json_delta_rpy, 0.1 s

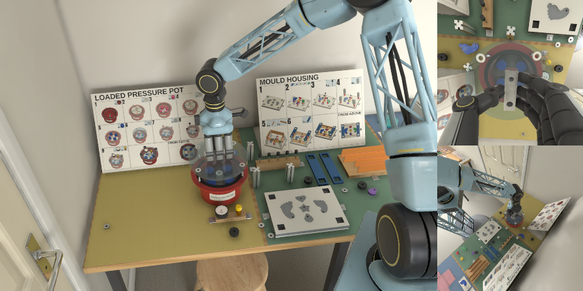R 662 -230 184, 0 -1 -100, -64 77 0, 18, tips 0 -21 175, 30 20 178, 0 20 178, -30 20 177. Camera 137 536 974, 43 -64 -64, -85 -53 -4

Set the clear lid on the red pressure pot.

{"arm": {"position": {"x": -1.2, "y": 0.4, "z": -3.7}, "grip": 0.02}}
